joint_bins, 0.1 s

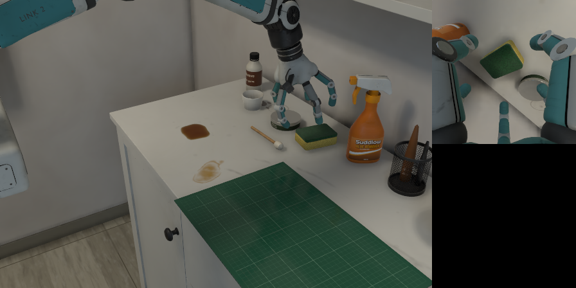R joints -6 67 51 -13 49 -66, 839 46 107, 26 -14 -96, 18 98 -9, 118, tips 0 -68 147, 64 -21 146, 39 54 147, -39 54 147, -64 -21 147. Torso joints 791. Camera 143 -759 648, 41 75 -52, 87 -49 -2

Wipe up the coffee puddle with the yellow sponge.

128 136 116 129 132 127 186 128 131 127 125 129 128 126 126 128 130 126 128 130 129 127 128
